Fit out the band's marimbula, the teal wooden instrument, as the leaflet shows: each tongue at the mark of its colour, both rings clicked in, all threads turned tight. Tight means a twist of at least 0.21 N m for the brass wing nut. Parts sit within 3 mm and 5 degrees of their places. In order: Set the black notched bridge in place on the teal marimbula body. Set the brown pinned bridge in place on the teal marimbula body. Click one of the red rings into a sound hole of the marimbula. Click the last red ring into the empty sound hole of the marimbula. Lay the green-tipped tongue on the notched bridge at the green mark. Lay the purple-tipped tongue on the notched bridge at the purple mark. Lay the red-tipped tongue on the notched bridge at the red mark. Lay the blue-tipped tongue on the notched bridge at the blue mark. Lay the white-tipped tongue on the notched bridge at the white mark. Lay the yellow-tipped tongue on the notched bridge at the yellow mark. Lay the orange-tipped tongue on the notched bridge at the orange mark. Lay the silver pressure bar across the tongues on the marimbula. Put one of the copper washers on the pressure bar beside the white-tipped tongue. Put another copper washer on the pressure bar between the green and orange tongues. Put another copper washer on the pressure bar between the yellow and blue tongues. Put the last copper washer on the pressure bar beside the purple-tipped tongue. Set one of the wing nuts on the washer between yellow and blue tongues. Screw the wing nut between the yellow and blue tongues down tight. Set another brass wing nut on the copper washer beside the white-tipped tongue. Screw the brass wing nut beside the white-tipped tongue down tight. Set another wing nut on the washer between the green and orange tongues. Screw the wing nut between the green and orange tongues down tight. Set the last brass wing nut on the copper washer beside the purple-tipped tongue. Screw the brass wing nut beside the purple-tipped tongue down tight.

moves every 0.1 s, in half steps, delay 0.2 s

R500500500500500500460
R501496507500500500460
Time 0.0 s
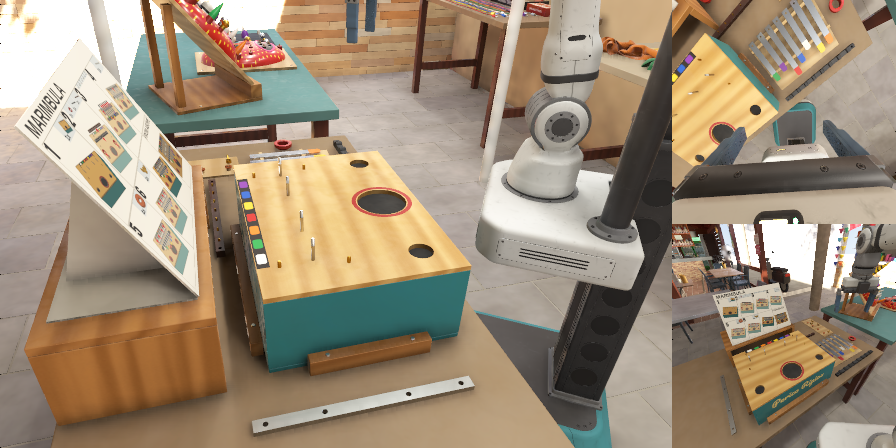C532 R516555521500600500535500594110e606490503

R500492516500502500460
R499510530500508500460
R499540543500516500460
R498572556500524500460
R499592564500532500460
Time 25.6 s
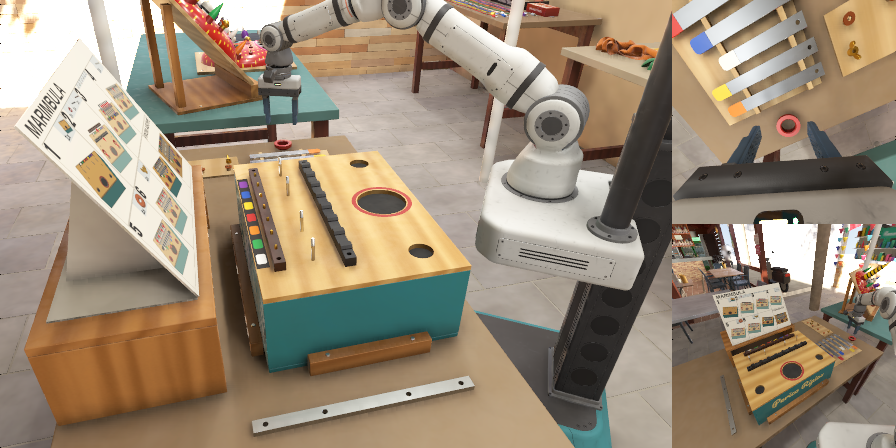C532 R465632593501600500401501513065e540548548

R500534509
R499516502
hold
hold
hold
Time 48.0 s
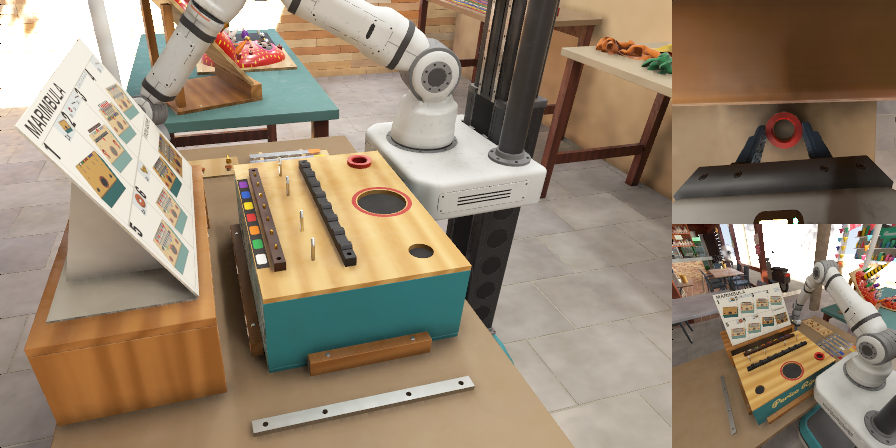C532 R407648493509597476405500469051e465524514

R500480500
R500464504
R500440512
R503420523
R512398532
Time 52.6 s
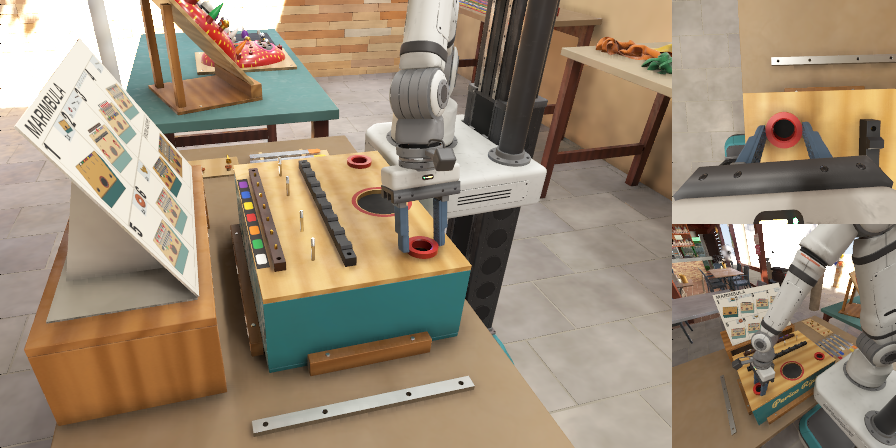C532 R535612413508597476405500469051e543482482

R500522500502500501500
R500522500
hold
hold
R500514500
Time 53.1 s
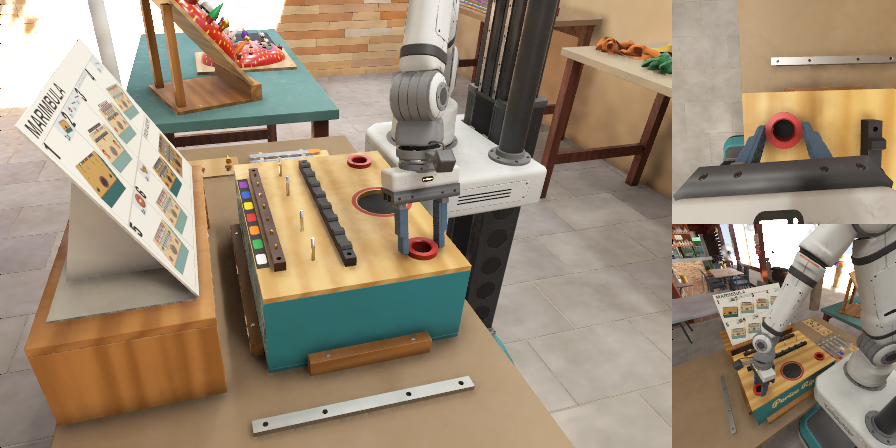C532 R535613413508596475405500469051e543482481

R500506500
R500502500
R500496500
hold
hold
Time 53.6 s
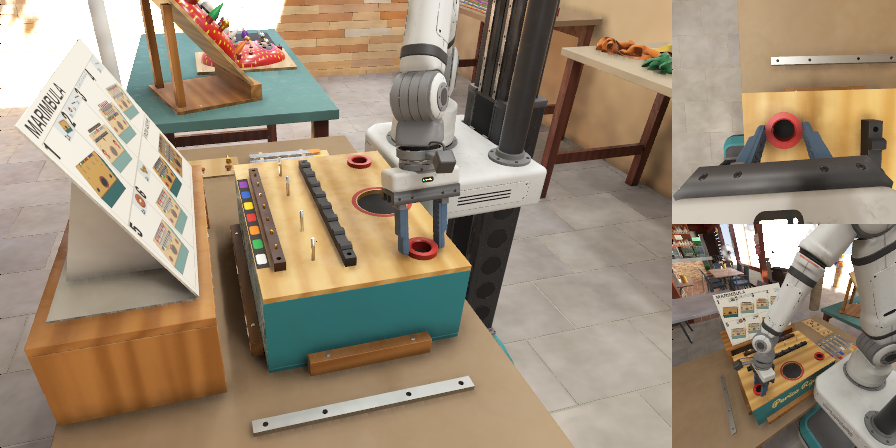C532 R535613413508597476405500469051e543482482

R500500500
hold
hold
hold
R500500500500500500515
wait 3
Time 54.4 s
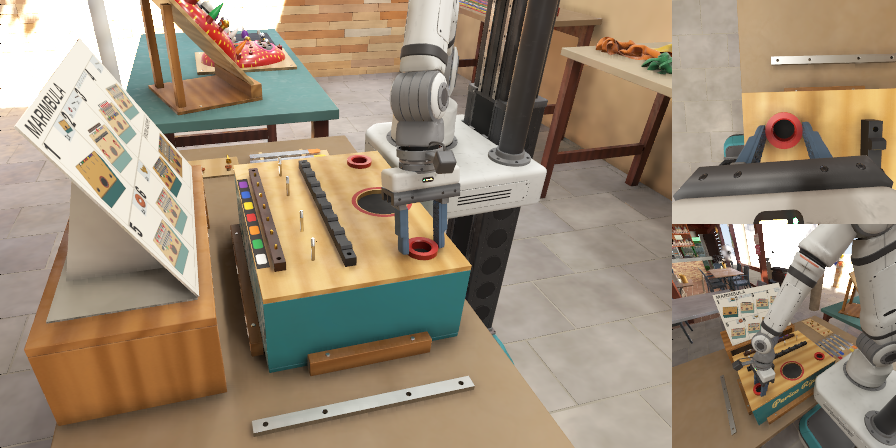C532 R535613413508597476405500469053e543482481

R499498502
R499484502
R499466502
R484452516501510498500
R463450537505522496500
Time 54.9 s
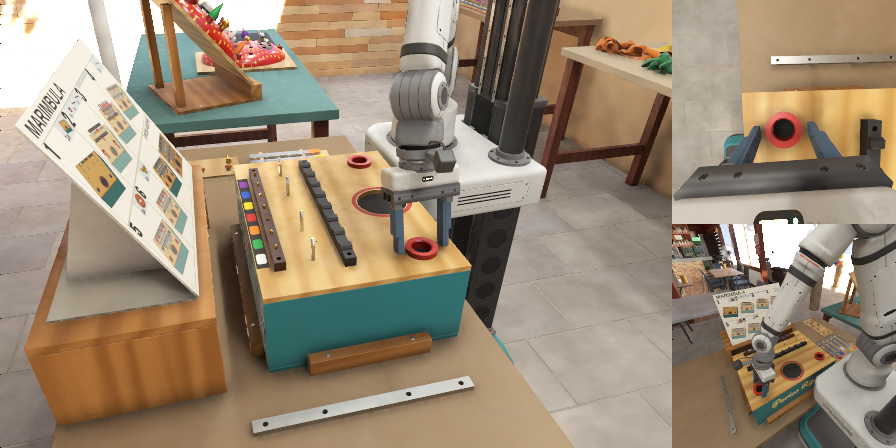C532 R535611413508597476405500469066e544481484

R440460565508538493500
R427472585512550491500
R421482600512556491500
R420486606514558492500
R422490610513560493500
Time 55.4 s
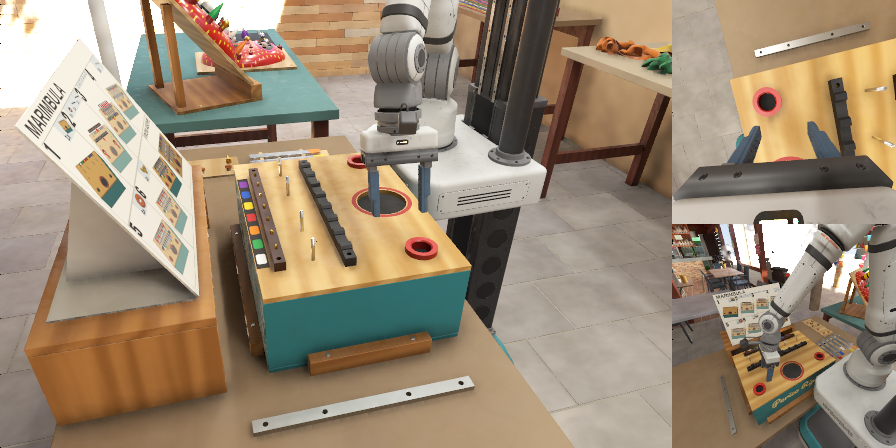C532 R523601427507598479400506498066e542476500

R422490610515560494500
R424492611515560494500
R426492612514560496500
R427496613513560498500
R428496616513560498500
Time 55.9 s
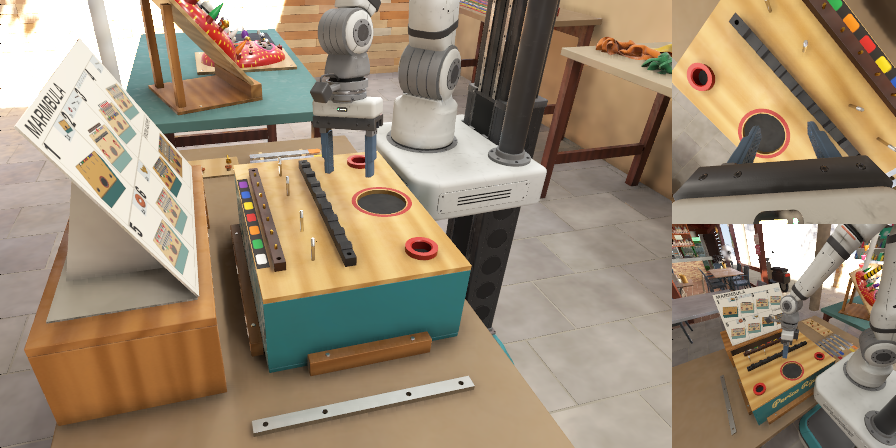C532 R504598456505599487413510548066e543473514

R430500617513560498500
R430502617512560500500
R433508619512558502500
R438514619512556502500
R443530617511544501500
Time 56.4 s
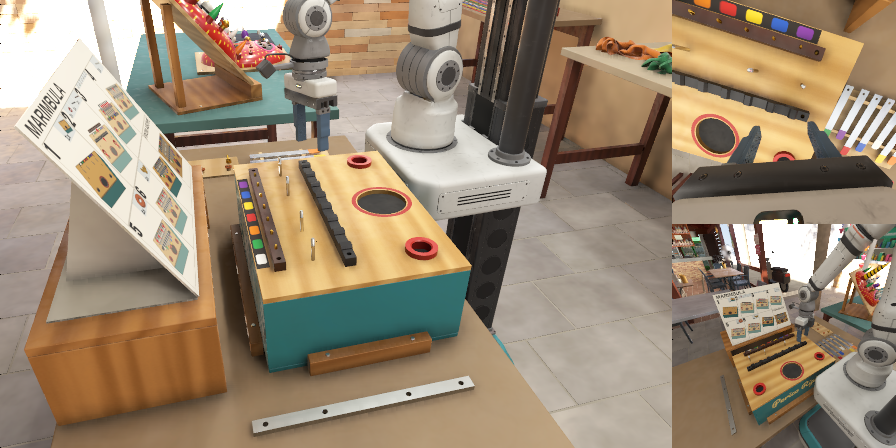C532 R487598485502600494450506586066e543473519

R450544614506530501500
R467572599503516502500
R487596576
R505612544
R513616519
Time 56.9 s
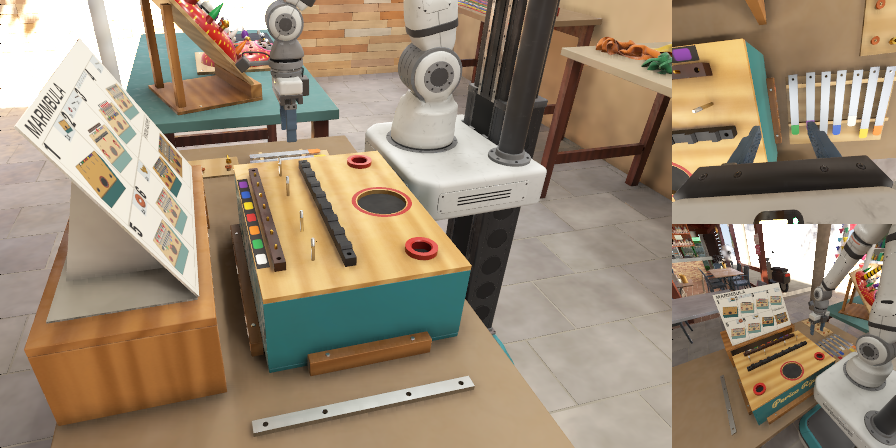C532 R477610513501600499477501597066e526476521

R515606502
R514588496502500501500
R508566498
R504548500
R502528501
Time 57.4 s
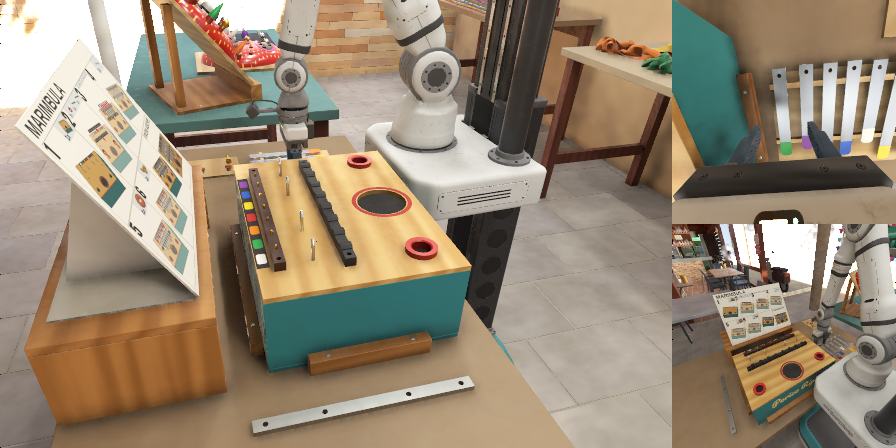C532 R479635516500600500477500597066e500488518

hold
hold
hold
R500504500500500500466
R499510497
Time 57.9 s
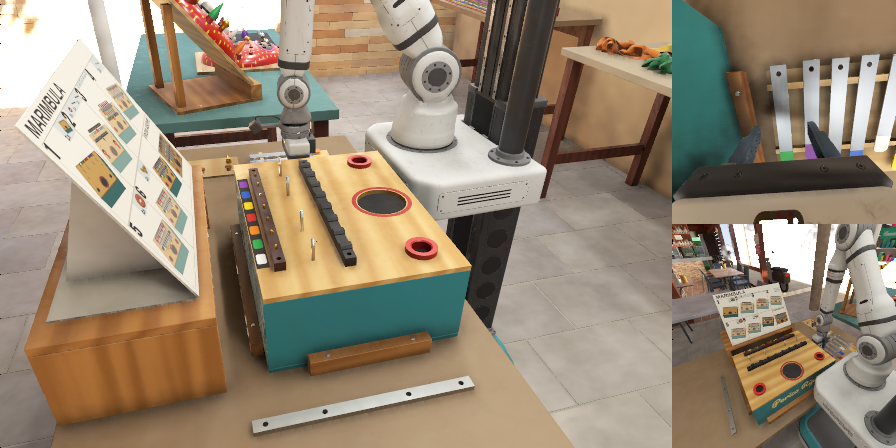C532 R480640516500600500477500597066e496490517

R499518497
R501522498
R500526500
R500528500
R500524500
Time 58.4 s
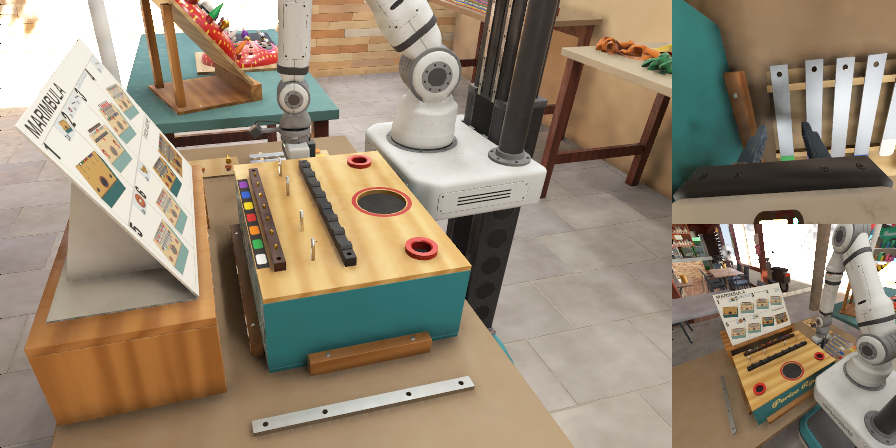C532 R480644515500600500477500597040e491494516

R500518500
hold
hold
R500500500
R500500500
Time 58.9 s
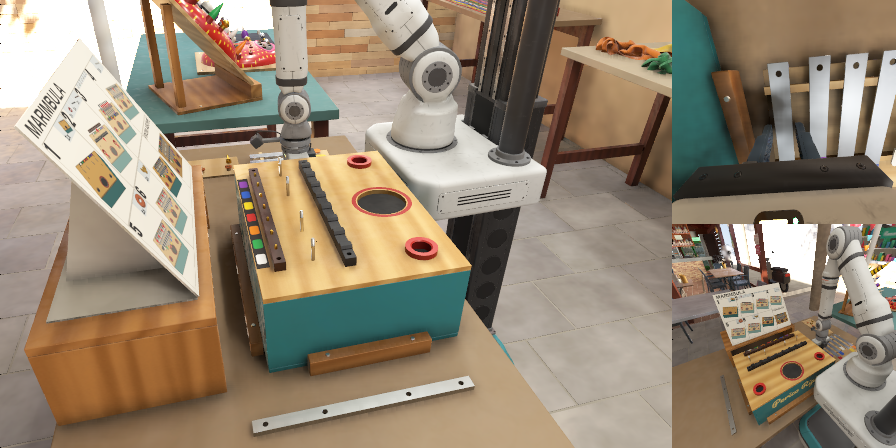C532 R480649515500600500477500597032e487497516

hold
hold
R500500500500500500468
hold
hold
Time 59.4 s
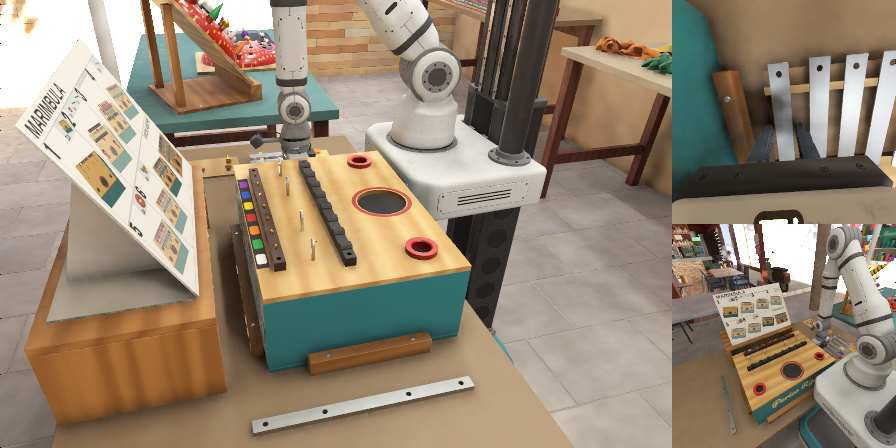C532 R480649515500600500477500597032e487498516

hold
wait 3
R500498500
R500494500
R500480500
R500464500
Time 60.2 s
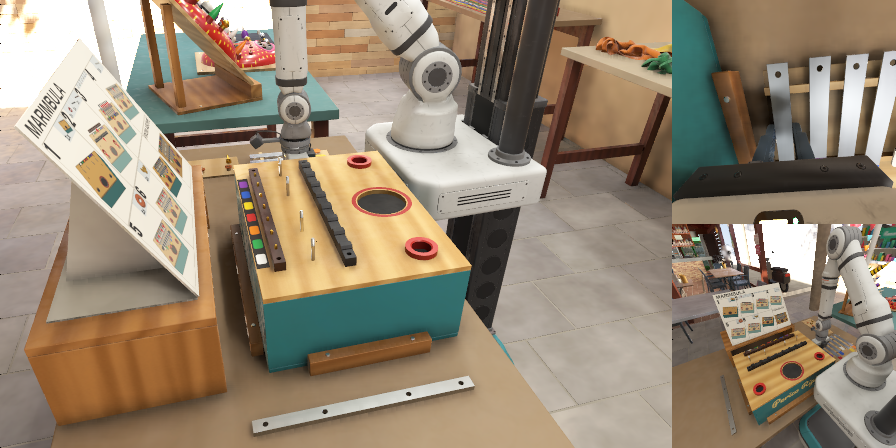C532 R479648515500600500477500597023e487497516

R500440500
R498416499
R494392494
R491380488
R486376476
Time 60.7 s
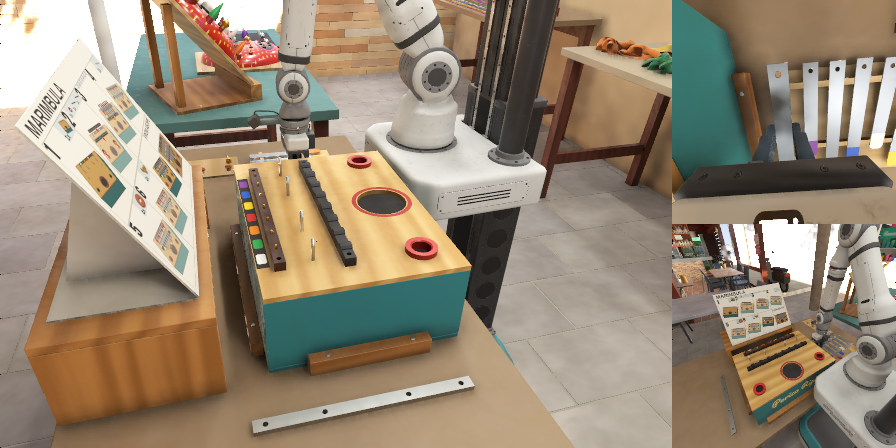C532 R479631515500600500477500597023e506484518

R485378462
R486388439
R489402418500498500500
R498426398
R507446382498498499500
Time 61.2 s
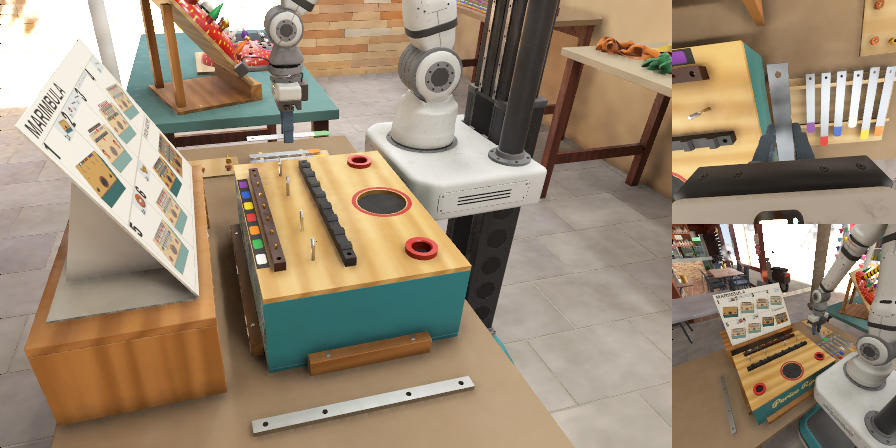C532 R476602503500600501477499597023e535474519

R518468375
R525482370
R532494369
R535500368498498499500
R538504370
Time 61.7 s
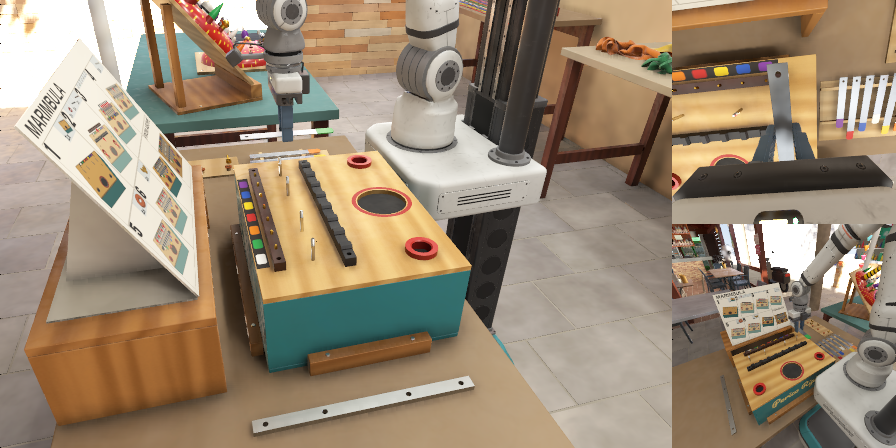C532 R479594473499600501476499597023e537474513

R542508372
R544512373
R545514374
R545516379498498499500
R541518390
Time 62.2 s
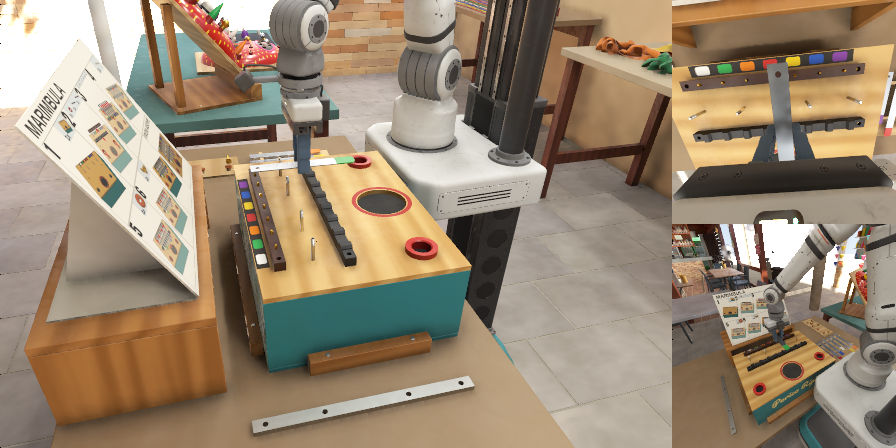C532 R489595441499600501475499597023e533478497

R526536421
R510552453
R502556480
R499544493
R501524498
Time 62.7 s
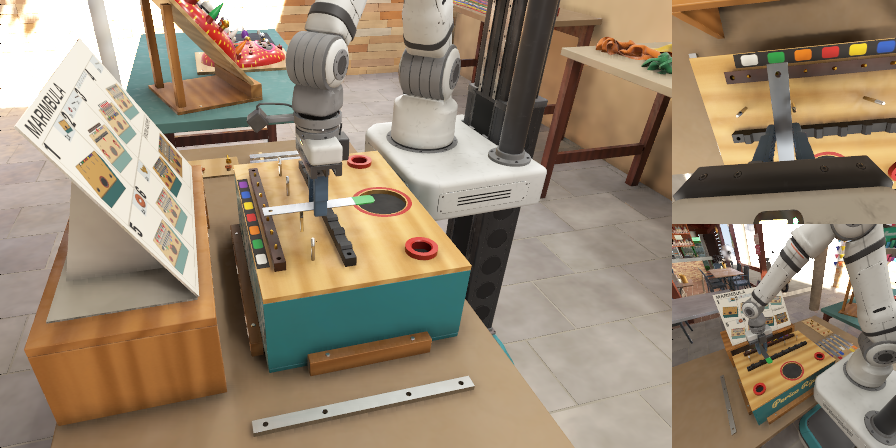C532 R494604423500600500474500597023e529484483

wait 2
R502500501
hold
R500504500
R500510500
R500514500
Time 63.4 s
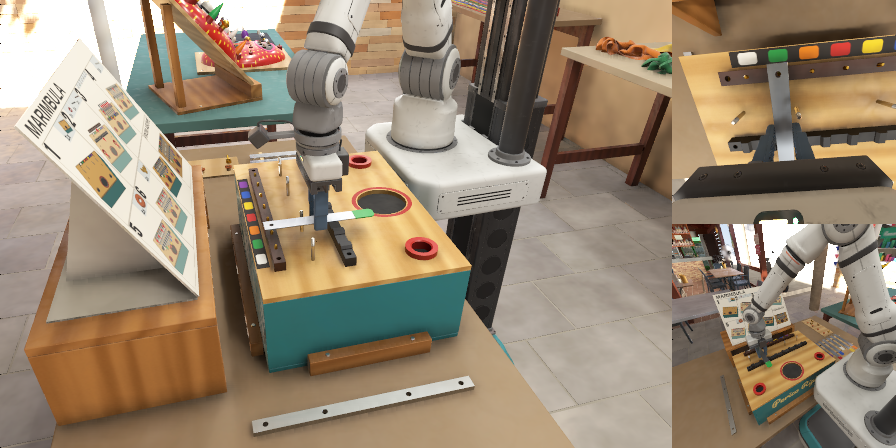C532 R494608423500600500474500597023e528485481

R500514500
R500512500
R501512503
hold
hold
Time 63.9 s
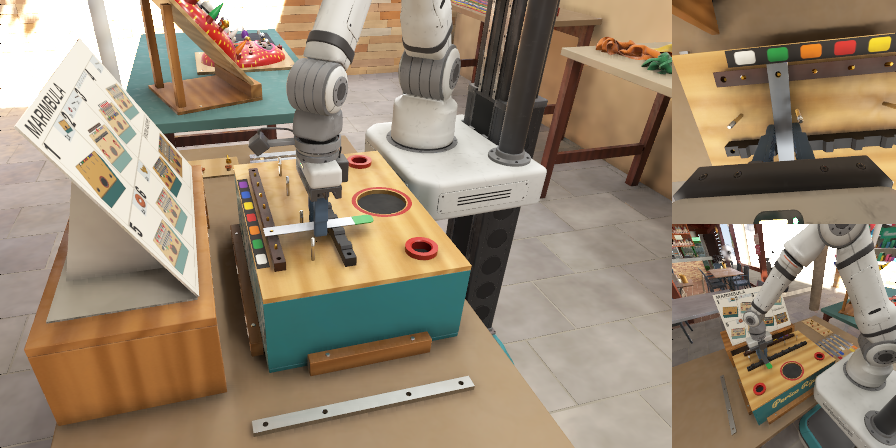C532 R494611423500600500474500597023e527487479

hold
R500502500500500500510
R500502500500500500509
hold
hold
R500496500
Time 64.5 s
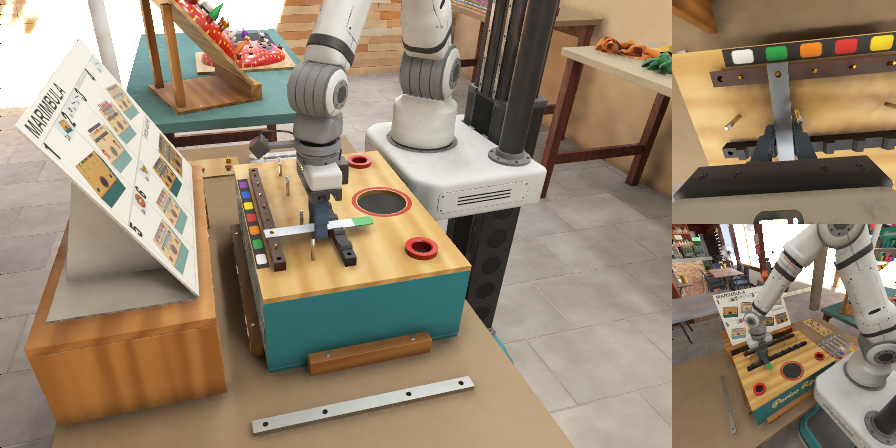C532 R494612423500600500474500597032e527487479

R500480500
R501460503
R504440518
R505432540
R503444580
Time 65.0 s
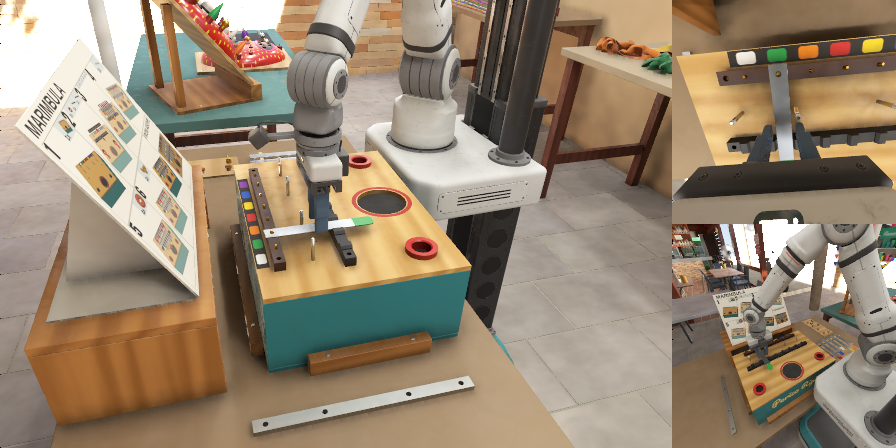C532 R495605424500600500474500597032e530484484

R497464615
R486478635
R476480636
R468484635503502499500
R460490636
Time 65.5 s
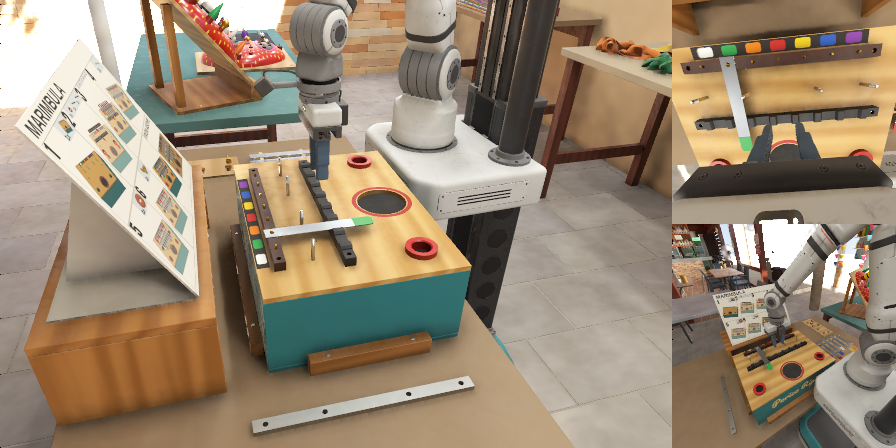C532 R493595452500600499474501597032e538475506

R457500634
R457510634
R458524632502502501500
R459536631
R463550626
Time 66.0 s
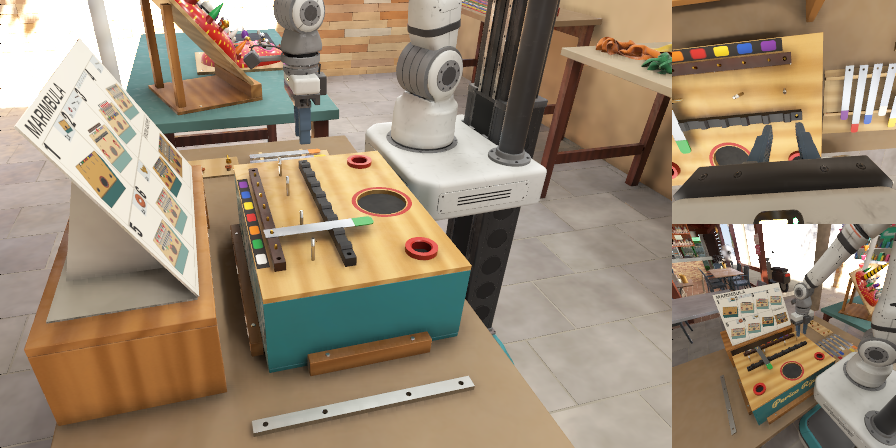C532 R484596486501600499476501597032e542473518

R468564622
R475580614
R478592605
R485604588
R489608572502502501500
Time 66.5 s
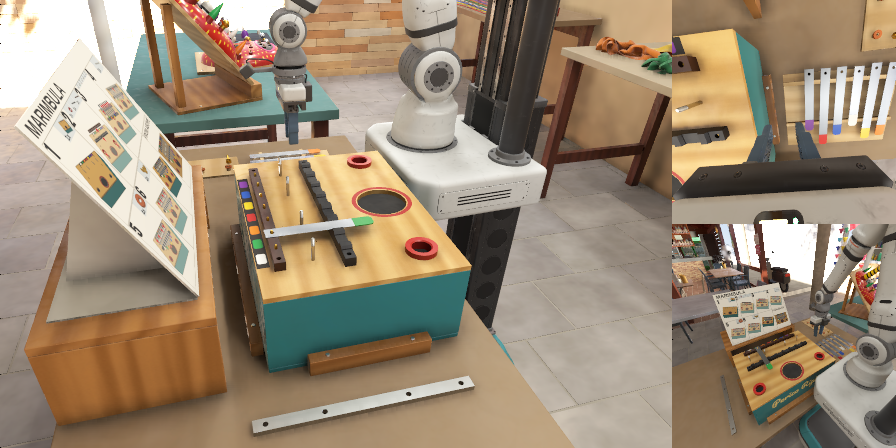C532 R478613515501600499476501597032e526476521

R493602549
R497590530
R498570515
R499550506
R499528502
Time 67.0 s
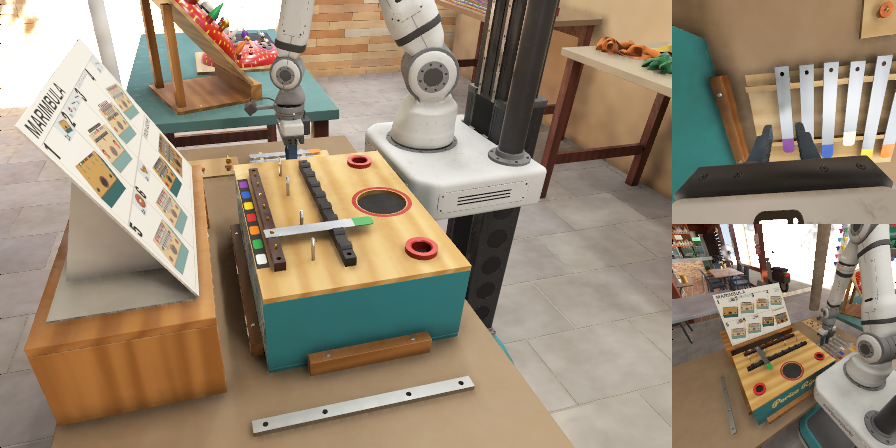C532 R476637527501600500477501597032e499488526

hold
hold
hold
R502510501
R503522499
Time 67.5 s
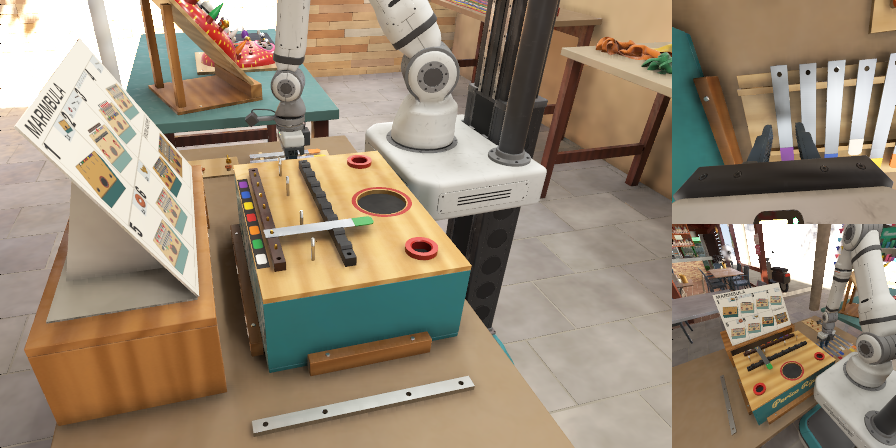C532 R476640527501600500477500597032e495491526

R501532498502500501500
R499532497
R500528500
R500522500500500500500
hold
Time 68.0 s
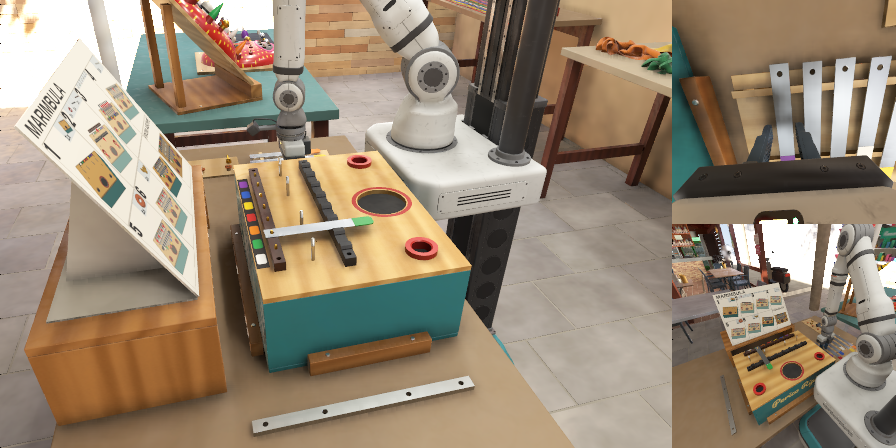C532 R476647527500600500477500597032e487496526

hold
hold
hold
R500500500500500500468
hold
hold
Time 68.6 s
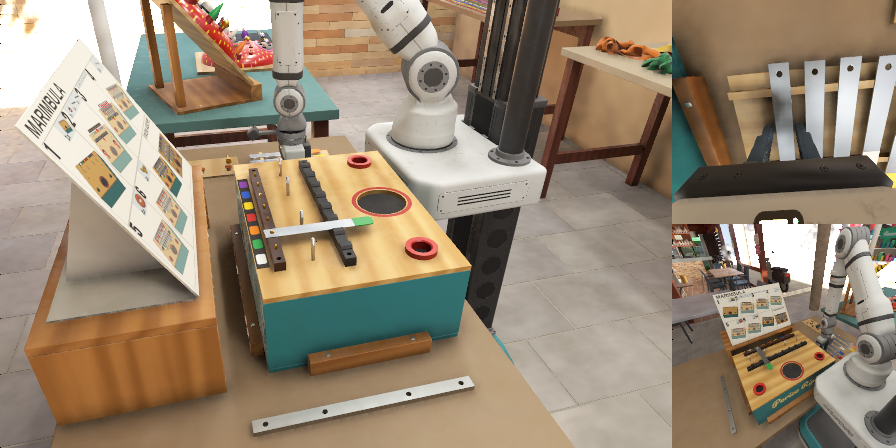C532 R476649527500600500477500597032e486498526

hold
hold
hold
R500494500
R500480500
R500462500
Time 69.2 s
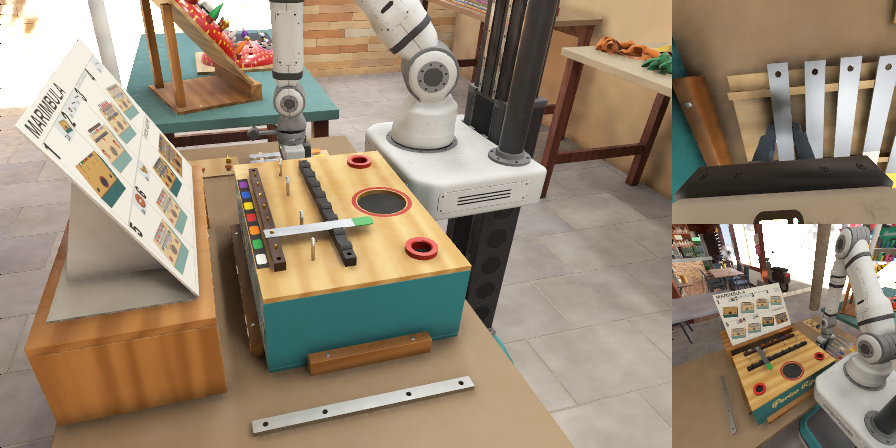C532 R476648527500600500477500597023e486497526

R501436498
R501410494
R502388480
R505378466500498500500
R506378448
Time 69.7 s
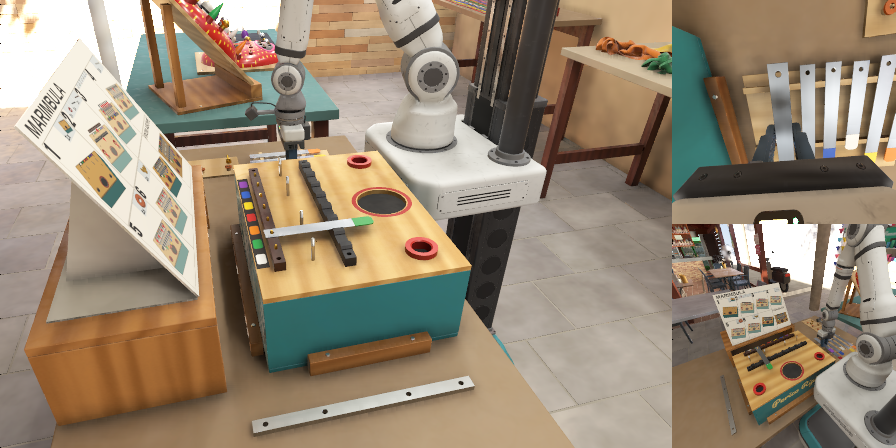C532 R476630525500600500477500597023e506484524

R507384430
R510396414
R511412398498498499500
R513430383
R513450374498498499500
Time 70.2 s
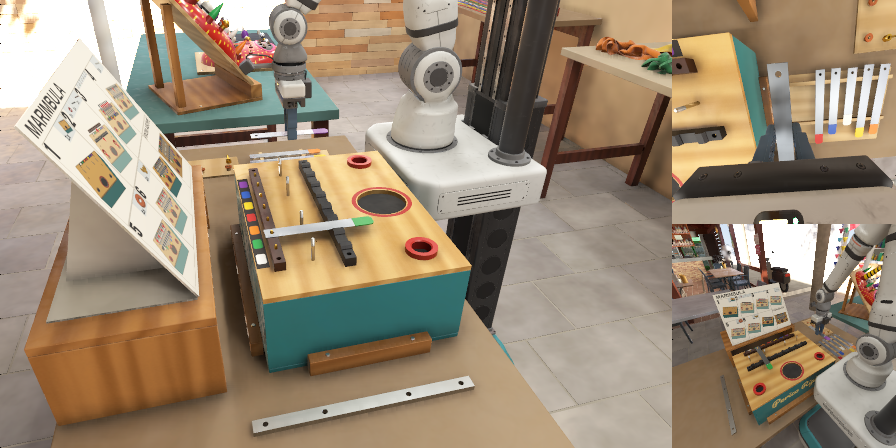C532 R478602507499600501476499597023e537474521

R514476373
R515502380499498497500
R512532406
R507554438
R503556470
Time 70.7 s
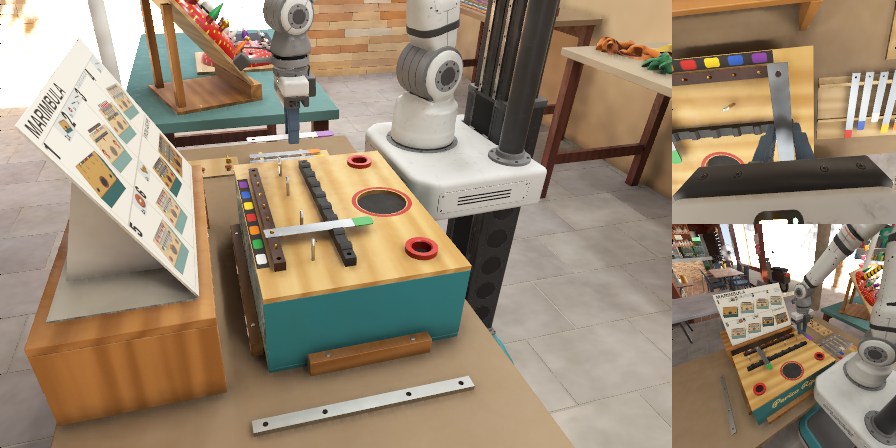C532 R481598478500600502474499597023e536474513

R499546490
R498526499
R500510500
hold
hold
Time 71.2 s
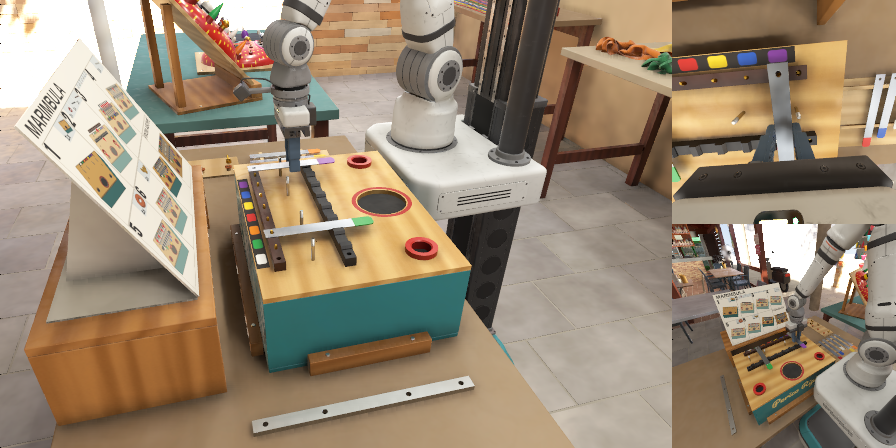C532 R481607474500600501474500597023e529477507

R500506500
R500510500499500502500
R500514500
R502514501
R500514500
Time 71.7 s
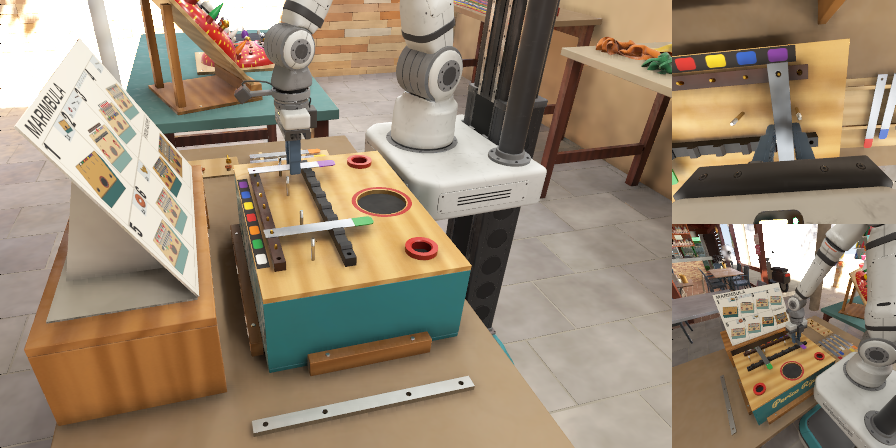C532 R481609474500600500474500597023e528477506

R500510500
R500506500
hold
hold
R500500500
hold
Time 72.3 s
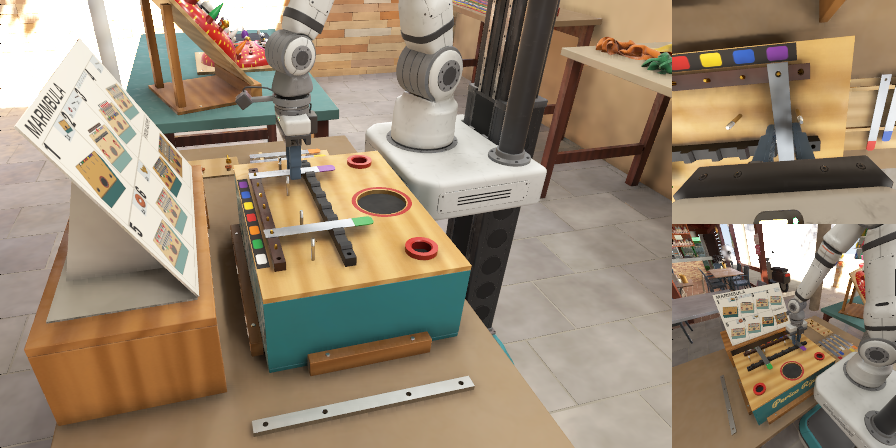C532 R481611474500600500474500597023e526478505

hold
hold
R500500500500500500510
R500500500500500500509
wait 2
R500492500
R500476500
R499456506
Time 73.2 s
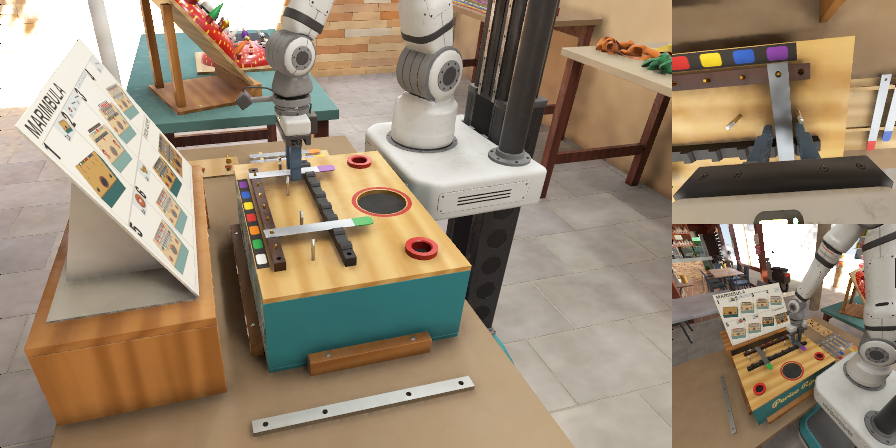C532 R481611474500600500474500597032e527478505

R498436520
R494432547
R487454589
R483486621
R482516634501502498500
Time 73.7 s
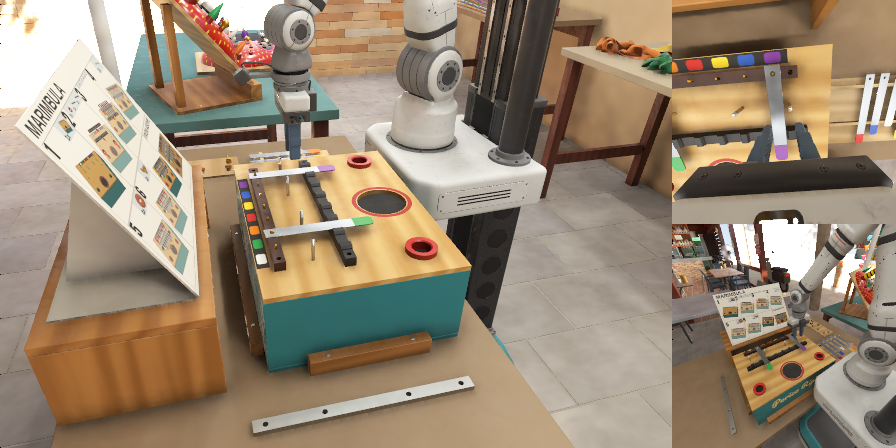C532 R481598480499600500474500597032e538474516

R483534633
R482550630502502501500
R482562625
R484578617
R485590604
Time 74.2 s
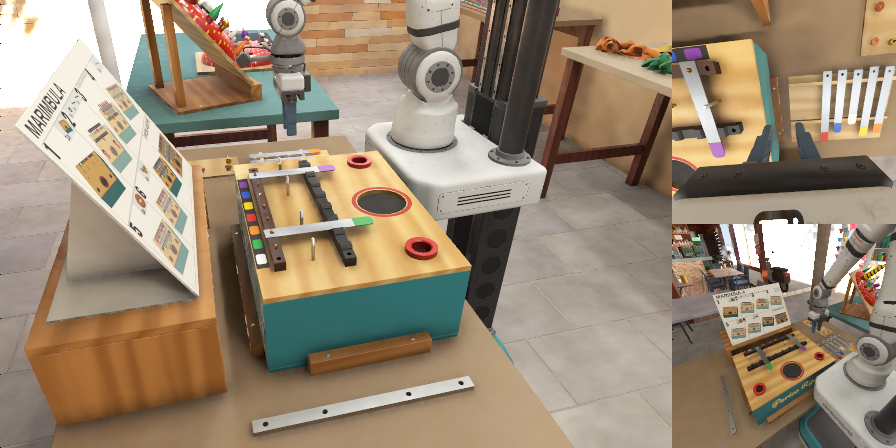C532 R477605513500600499476501597032e533474522

R489602585503502499500
R493604565
R494598543
R498584524
R500564509
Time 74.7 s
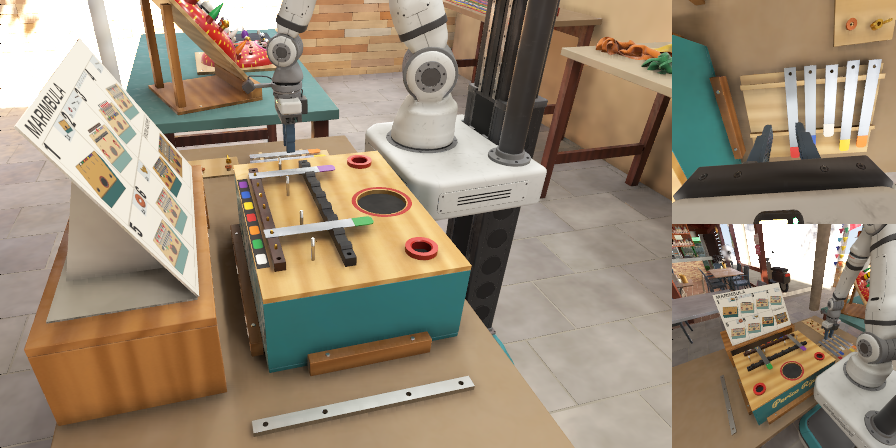C532 R475628535501600499476501597032e505485531

R501542503
R500520500
hold
hold
R500512500
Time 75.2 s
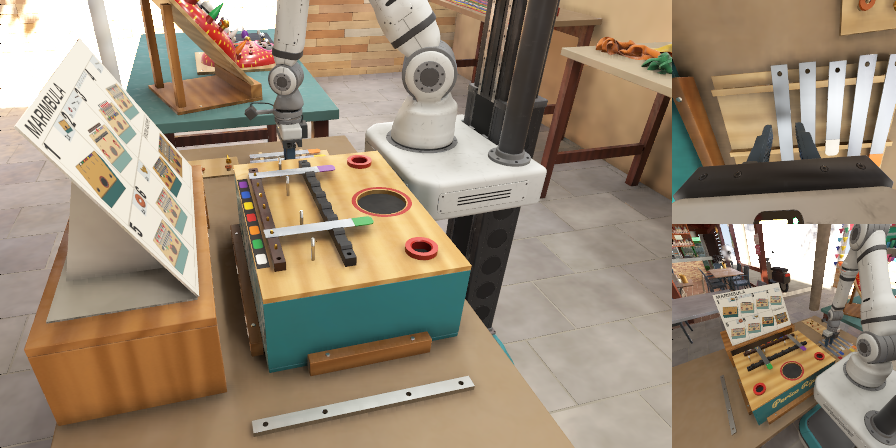C532 R474640537500600500476500597032e495491533

R500524500
R501532498
R501530498502500501500
R501528498
R500522500
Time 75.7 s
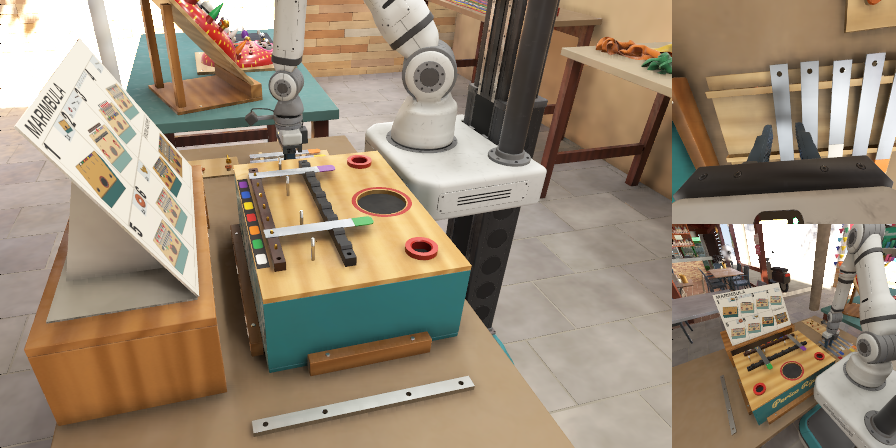C532 R474645537500600500476500597032e489496534

R500512500
R500504500
hold
R500500500
hold
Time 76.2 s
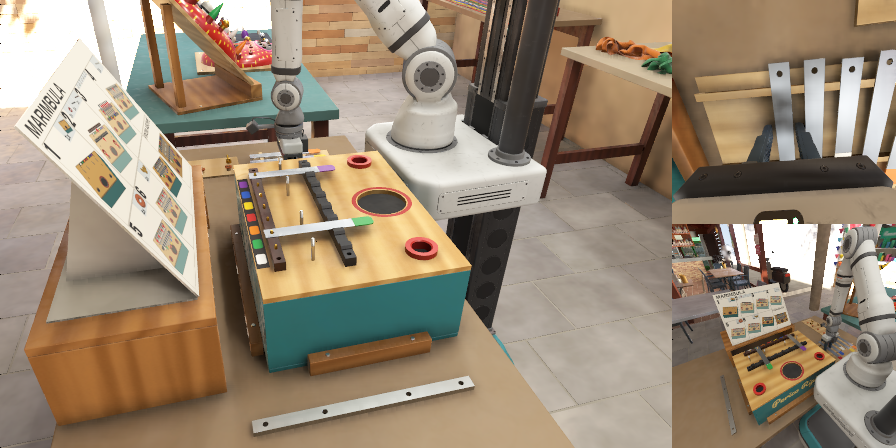C532 R474649537500600500476500597032e486498534

hold
R500500500500500500468
hold
hold
hold
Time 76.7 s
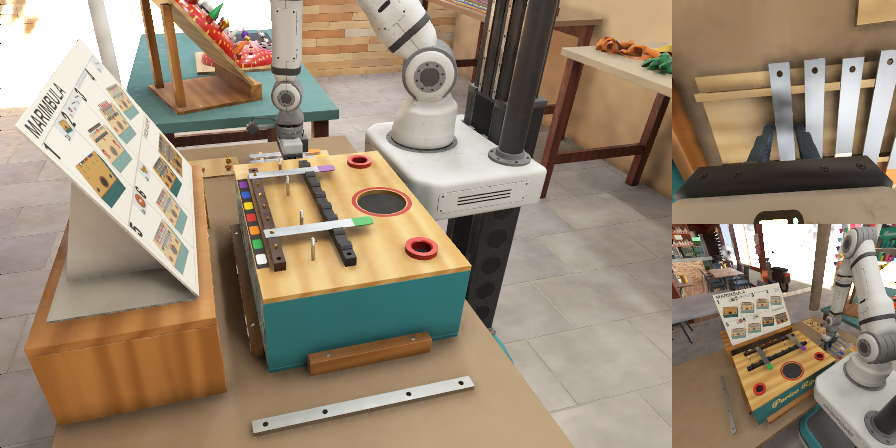C532 R474649537500600500476500597028e486498534

hold
R500498500
R500494500
R500482500
R501464498
R500440491
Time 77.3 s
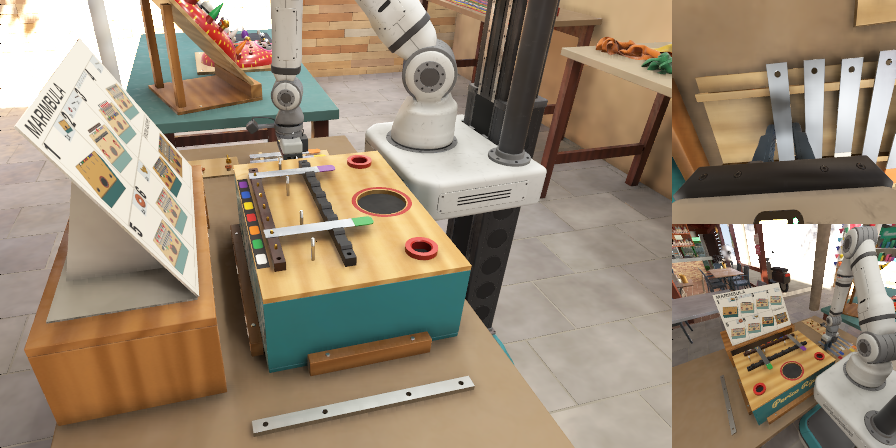C532 R474648537500600501476500597023e487497534

R500422479
R503406458
R505400438
R509398423
R513402416
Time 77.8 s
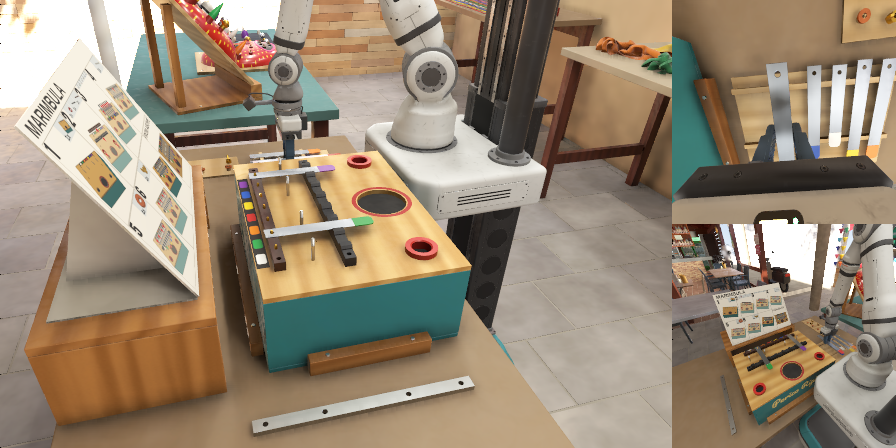C532 R475627529500600501476499597023e509482526

R519408410498498499500
R524414404
R528424397
R529436390
R529450383
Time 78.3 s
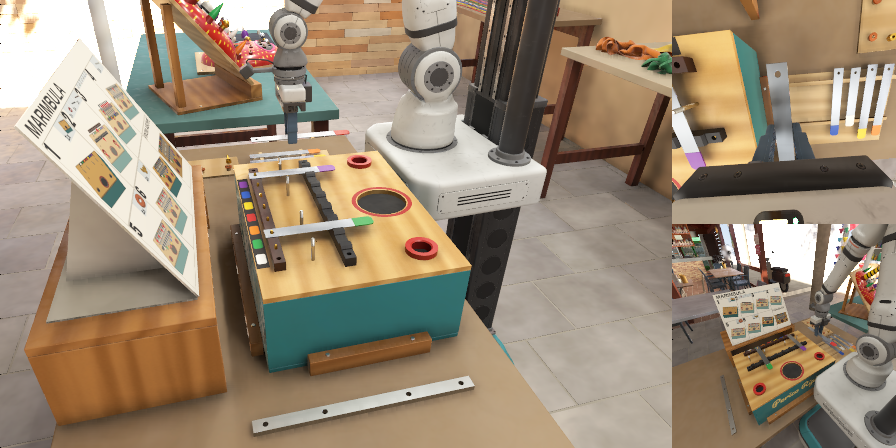C532 R479605506499600501476499597023e536474520

R526460379498498499500
R527472375
R524480371
R522490370
R520500371
